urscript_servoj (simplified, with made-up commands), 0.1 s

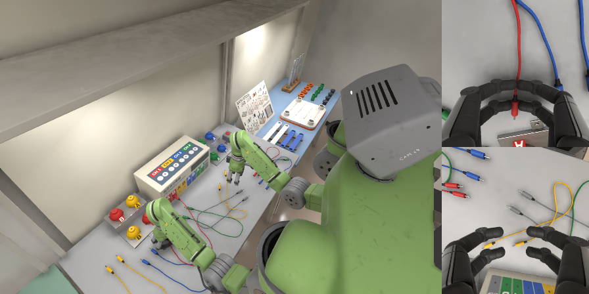R joints 8 -28 76 65 119 149 6, 442 -250 101, 0 0 -100, -26 97 0, 33, tips 18 -25 131, 18 24 131, -18 24 130, -18 -25 131. L joints -6 7 28 69 47 -129 -53, 527 150 -2, 0 0 -100, 28 96 0, 0, tips 18 8 131, 18 -6 131, -18 -12 130, -18 11 130. Torso joints 716. Base. Camera 112 393 977, 41 -61 -68, -82 -58 3
right: servoj([0.1396, -0.4876, 1.3252, 1.1302, 2.0802, 2.5921, 0.1115])
right: rq_move(188)
right: set_thumb([0.018, -0.025, 0.131])
right: set_index([0.018, 0.024, 0.131])
right: set_middle([-0.018, 0.024, 0.130])
right: set_ring([-0.018, -0.025, 0.131])
left: servoj([-0.1066, 0.1156, 0.4834, 1.1978, 0.8137, -2.2598, -0.9306])
left: rq_move(255)
left: set_thumb([0.018, 0.008, 0.131])
left: set_index([0.018, -0.006, 0.131])
left: set_middle([-0.018, -0.012, 0.130])
left: set_ring([-0.018, 0.011, 0.130])
set_torso([0.716])
set_base([0.000, 0.000, 0.0000])

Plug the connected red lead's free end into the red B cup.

right: servoj([0.1398, -0.4909, 1.3277, 1.1322, 2.0794, 2.5933, 0.1104])
right: rq_move(187)
right: set_middle([-0.018, 0.025, 0.130])
left: servoj([-0.0851, 0.0916, 0.5562, 1.2045, 0.9032, -2.3331, -0.8446])
left: set_thumb([0.018, -0.012, 0.115])
left: set_index([0.018, 0.023, 0.105])
left: set_middle([-0.018, 0.016, 0.107])
left: set_ring([-0.018, -0.016, 0.108])
